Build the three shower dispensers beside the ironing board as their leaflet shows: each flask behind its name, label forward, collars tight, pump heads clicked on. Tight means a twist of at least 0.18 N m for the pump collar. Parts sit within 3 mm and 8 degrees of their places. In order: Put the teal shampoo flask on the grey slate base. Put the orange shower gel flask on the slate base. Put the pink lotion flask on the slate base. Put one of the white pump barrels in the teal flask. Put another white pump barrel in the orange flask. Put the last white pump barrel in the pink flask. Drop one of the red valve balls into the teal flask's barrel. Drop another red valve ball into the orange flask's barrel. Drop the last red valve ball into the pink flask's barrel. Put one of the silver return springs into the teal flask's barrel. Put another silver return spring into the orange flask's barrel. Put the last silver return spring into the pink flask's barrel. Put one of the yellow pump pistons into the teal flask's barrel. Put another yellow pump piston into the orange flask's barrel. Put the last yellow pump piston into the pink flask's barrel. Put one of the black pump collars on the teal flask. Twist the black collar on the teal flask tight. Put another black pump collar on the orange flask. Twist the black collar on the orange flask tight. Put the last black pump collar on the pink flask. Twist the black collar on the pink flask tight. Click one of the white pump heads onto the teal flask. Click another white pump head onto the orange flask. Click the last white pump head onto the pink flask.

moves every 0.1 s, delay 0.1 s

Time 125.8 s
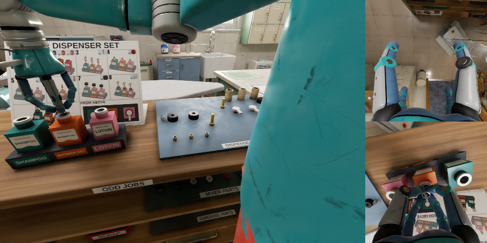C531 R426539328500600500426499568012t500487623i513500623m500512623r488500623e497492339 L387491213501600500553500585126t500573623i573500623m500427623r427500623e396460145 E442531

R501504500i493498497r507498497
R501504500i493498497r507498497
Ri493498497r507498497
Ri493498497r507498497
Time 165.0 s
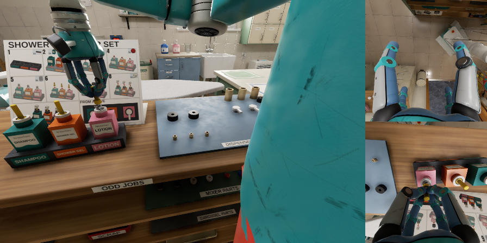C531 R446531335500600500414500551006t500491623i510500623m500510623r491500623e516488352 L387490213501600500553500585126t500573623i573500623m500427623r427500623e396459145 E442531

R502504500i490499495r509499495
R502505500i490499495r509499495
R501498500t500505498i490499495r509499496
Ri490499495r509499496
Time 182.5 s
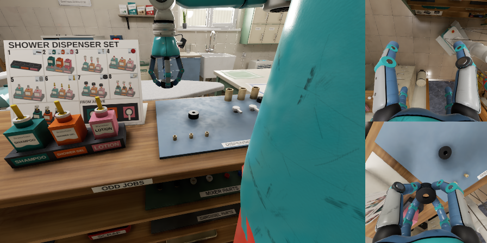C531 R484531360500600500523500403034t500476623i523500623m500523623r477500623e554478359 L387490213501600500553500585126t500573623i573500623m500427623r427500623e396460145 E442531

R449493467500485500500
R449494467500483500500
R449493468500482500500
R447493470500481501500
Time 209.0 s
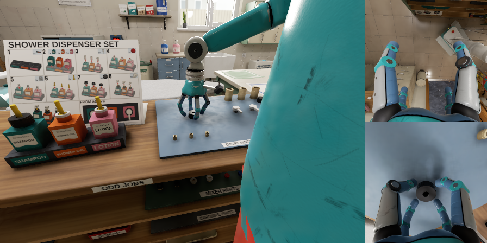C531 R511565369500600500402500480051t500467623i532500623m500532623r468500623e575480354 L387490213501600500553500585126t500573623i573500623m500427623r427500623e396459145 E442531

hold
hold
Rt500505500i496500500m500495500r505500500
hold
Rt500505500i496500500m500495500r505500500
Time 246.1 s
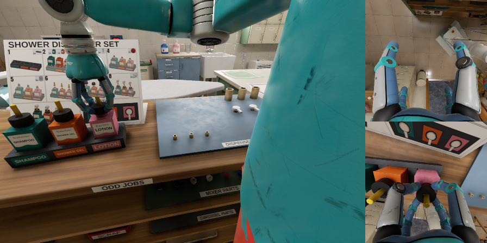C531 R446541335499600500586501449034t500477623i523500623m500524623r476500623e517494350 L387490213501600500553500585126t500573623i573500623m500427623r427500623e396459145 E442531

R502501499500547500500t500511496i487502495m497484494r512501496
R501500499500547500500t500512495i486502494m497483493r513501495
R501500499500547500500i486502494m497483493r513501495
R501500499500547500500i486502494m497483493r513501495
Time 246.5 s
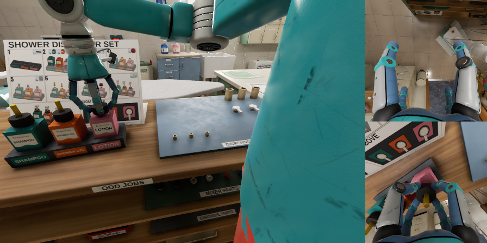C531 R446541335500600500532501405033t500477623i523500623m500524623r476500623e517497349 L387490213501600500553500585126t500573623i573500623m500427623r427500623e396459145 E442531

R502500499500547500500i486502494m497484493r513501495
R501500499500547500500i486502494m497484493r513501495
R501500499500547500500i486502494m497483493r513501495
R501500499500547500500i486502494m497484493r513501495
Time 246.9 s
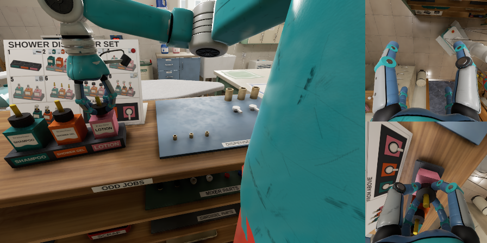C531 R446542335500600501463501407033t500477623i523500623m500524623r476500623e517500348 L387490213501600500553500585126t500573623i573500623m500427623r427500623e396459145 E442531

R501500499500547500500i486502494m497484493r513501495
R501500499500547500500i486502495m497484493r513501495
R501500499500547500500i486502495m497483493r513501495
R501500500500547500500i486502495m497483493r513501495
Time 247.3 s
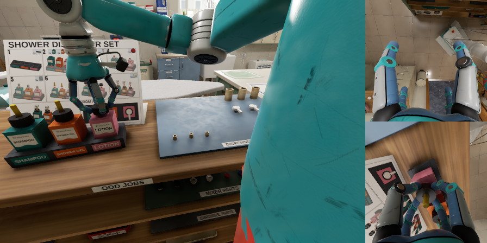C531 R446542335500600501412501452033t500477623i523500623m500524623r476500623e516504346 L387490213501600500553500585126t500573623i573500623m500427623r427500623e396459145 E442531

R501500500500547500500i486502494m497483493r513501495
R501500499500547500500i486502494m497484493r513501495
R501500499500547500500i486502494m497483493r513501495
R501500500500547500500i486502494m497483493r513501495
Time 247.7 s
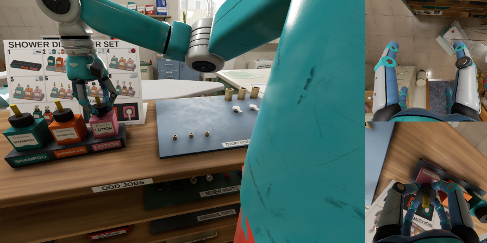C531 R446542335501600500402501520033t500477623i523500623m500524623r476500623e515509343 L387490213501600500553500585126t500573623i573500623m500427623r427500623e396459145 E442531

R501500500500547500500i486502494m496483493r513501495
R501501500500547500500i486502494m496483493r513501495
R501500500500547500500i486502494m496483493r513501495
R501500500500547500500i486502495m496484493r513501496
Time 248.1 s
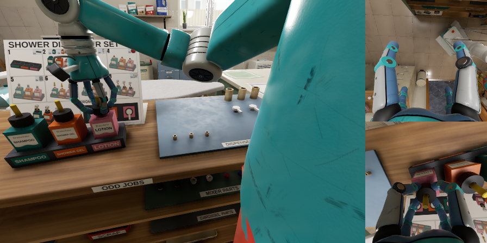C531 R446542335500600499439501579033t500477623i523500623m500524623r476500623e513513339 L387490213501600500553500585126t500573623i573500623m500427623r427500623e396459145 E442531

R501500500501547500500i486502495m496484493r513501496
R501500500501547500500i486502495m496484493r513501496
R501500500500547500500i486502494m496483493r513501495
R501500500500547500500i486502494m496484493r513501495
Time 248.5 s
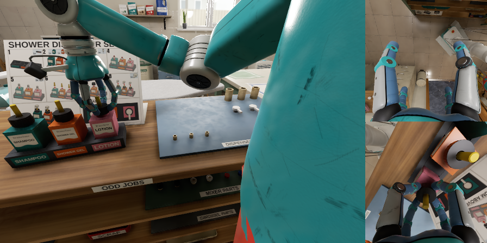C531 R446542335500600500504500600033t500477623i523500623m500524623r476500623e513515338 L387490213501600500553500585126t500573623i573500623m500427623r427500623e396459145 E442531

R501500500500547500500i486502494m496484493r513501495
R501500500500548500500i486502494m496484493r513501495
R501500500500547500500i486502494m496484493r513501495
R501500500500533500500i486502494m496484493r513501495
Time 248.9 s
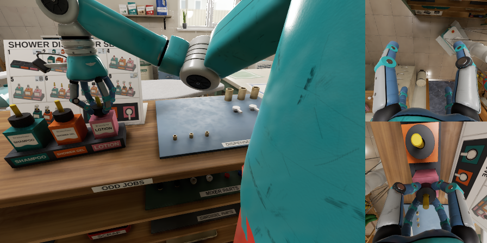C531 R446542335500600499568501573033t500477623i523500623m500524623r476500623e513516338 L387490213501600500553500585126t500573623i573500623m500427623r427500623e396459145 E442531

R501500500500514500500i486502494m496484493r512501495
Ri487502494m496484493r512501495
Ri487502495m496484493r513501495
Ri487502495m496484493r513501495e502497503
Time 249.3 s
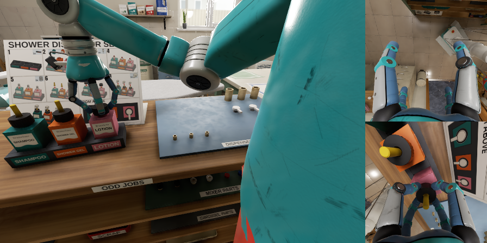C531 R446542335500600499582501557033t500477623i523500623m500524623r476500623e513516337 L387490213501600500553500585126t500573623i573500623m500427623r427500623e396459145 E442531

Rt500511495i488502495m497485494r512501496
R501500500500498500500t500505498i494501498m498493498r505501498
R501500500500496500500t500499500i501500500m500501500r499500500e502496504
R500499499501481500500t500498500i502500500m500502500r498500500e505482515
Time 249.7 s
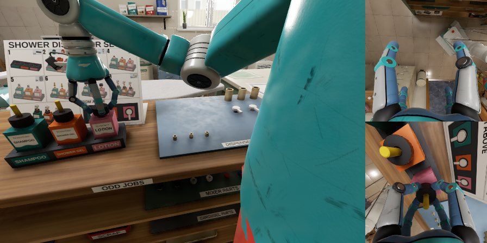C531 R446542335500600499581501559034t500477623i523500623m500524623r475500623e513514339 L387490213501600500553500585126t500573623i573500623m500427623r427500623e396460145 E442531

R500499499501461500500t500497500i503500500m500503500r497500500e508465525
R501499500500449500500t500496500i503500500m500503500r496500500e508455527
R501498500499446500500i503500500m500503500e505463519
R501498500499447500500t500497500i503500500m500502500r498500500
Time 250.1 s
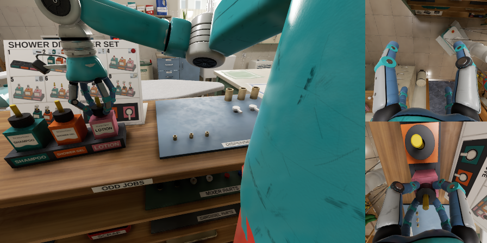C531 R446542335500600500535500594042t500473623i527500623m500528623r472500623e516499348 L387490213501600500553500585126t500573623i573500623m500427623r427500623e396460145 E442531

R501498500500447500500
R501498500500447500500
R501498499500447500500i501500500
R501499499500447500500
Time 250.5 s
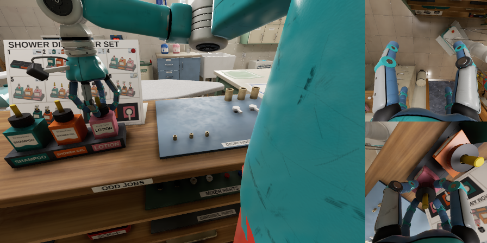C531 R446542335501600500458500591045t500471623i529500623m500529623r471500623e516495350 L387490213501600500553500585126t500573623i573500623m500427623r427500623e396459145 E442531

R500499500500447500500
R501499500500446500500
R501498499500446499500
R501498499500447499500e498491502
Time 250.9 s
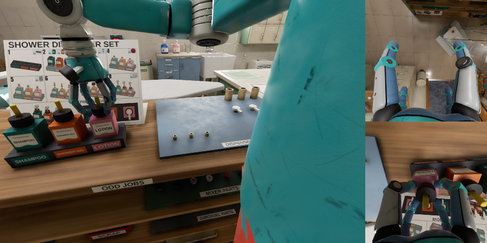C531 R446542335500600500406500533045t500471623i529500623m500529623r471500623e516492351 L387490213501600500553500585126t500573623i573500623m500427623r427500623e396459145 E442531

R500498500500447500500
R501498500500447500500
R501499499500447500500
R501499499500447500500
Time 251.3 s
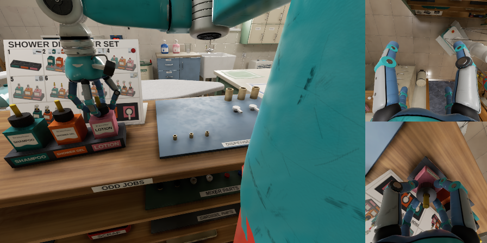C531 R446542335500600501410501456045t500471623i530500623m500529623r471500623e516489351 L387490213501600500553500585126t500573623i573500623m500427623r427500623e396459145 E442531

R501498499500446500500
R501498500500446500500
R501499500500447500500
R501499500500447500500
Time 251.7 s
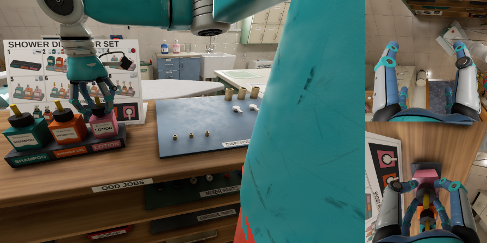C531 R446542335499600500479500402045t500471623i530500623m500529623r471500623e517487352 L387490213501600500553500585126t500573623i573500623m500427623r427500623e396459145 E442531

R501498499500447500500e499493501
R501498499500447500500
R501498500500447500500
R501499500500446500500
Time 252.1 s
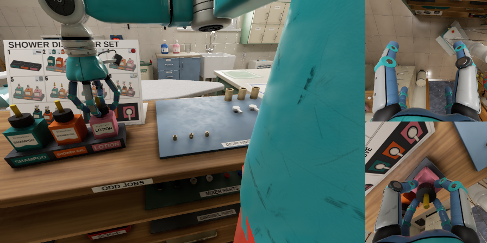C531 R446542335499600500546500411045t500471623i530500623m500529623r471500623e517485353 L387490213501600500553500585126t500573623i573500623m500427623r427500623e396460145 E442531

R500499500500446500500
R501499499500447500500
R501498499500448500500
R501498500500462500500
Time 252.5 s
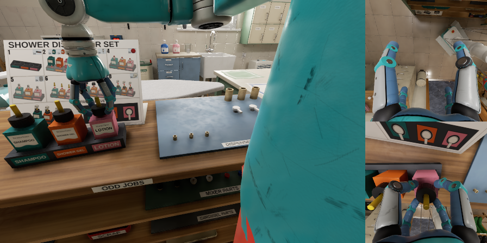C531 R446542335500600499596500471045t500471623i530500623m500529623r471500623e517484353 L387490213501600500553500585126t500573623i573500623m500427623r427500623e396460145 E442531

hold
R501499500501497500500
hold
R501498499t500502500i499500500m500499500r501500500
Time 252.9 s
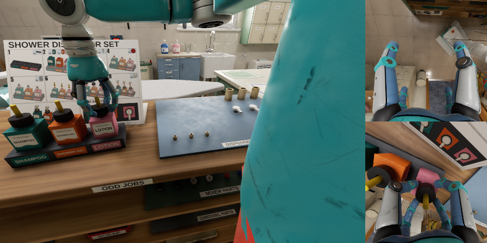C531 R446542335500600500600500495045t500471623i530500623m500529623r471500623e517484353 L387490213501600500553500585126t500573623i573500623m500427623r427500623e396460145 E442531

R501498499500501501500t500505500i495500500m500495500r505500500
R501498499500503501500
R501499500500505500500t500505500i495500500m500495500r505500500
R501499500500507500500t500500499i495500500m500495500r505500500
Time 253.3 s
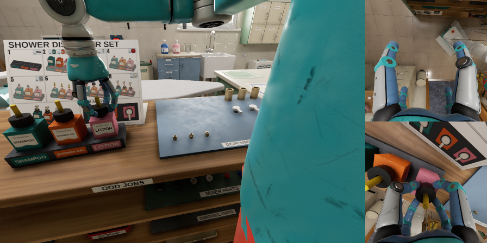C531 R446542335499600500600501491037t500475623i525500623m500525623r474500623e517484353 L387490213501600500553500585126t500573623i573500623m500427623r427500623e396460145 E442531

R501499499499519500500t500499500i495500500m500500501r501500500
R501500499500536500500t500504498i495500498m500495498r505500498
R501501499500545500500t500509497i490500495m500489495r511500495
R501501499500547500500t500511496i488500494m500487494r514500494
